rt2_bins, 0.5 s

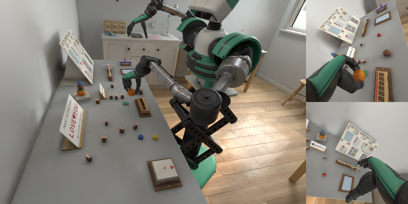R 343 -383 306, 1 0 -100, 97 -26 1, 96, tips 15 -12 123, 21 106 124, 4 106 125, -13 107 122, -28 104 102. L 433 -17 101, 1 -1 -100, -60 80 -2, 37, tips 16 -20 124, 23 -70 125, 5 -72 126, -10 -43 56, -22 -42 51. Base. Camera 583 775 550, -28 -80 -54, -96 26 10

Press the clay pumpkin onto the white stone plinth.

0 128 128 128 128 128 128 0 128 128 128 128 128 128 128 128 128 128 128 128 128 128 128 119 224 134 128 127 143 197 127 128 129 128 128 128 128 128 128 128 128 128 128 128 128 128 128 128
